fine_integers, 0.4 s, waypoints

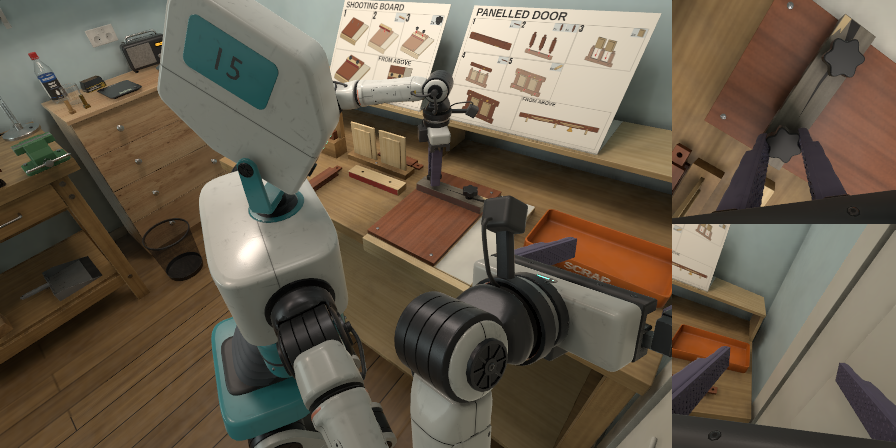R 374 -405 1238, 95 13 -29, 22 -92 33, 128. L 529 206 939, 0 0 -100, -38 -92 0, 35. Base. Camera 31 -559 1562, 19 74 -65, 93 -35 -13
37409,-40468,123833,23550,5770,17875,12800,52882,20605,93901,30812,-6119,-25,3529,0,0,0

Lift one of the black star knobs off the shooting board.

37454,-40486,123813,23556,5770,17873,12800,53068,20566,93910,30341,8107,-22,2646,-3,0,0
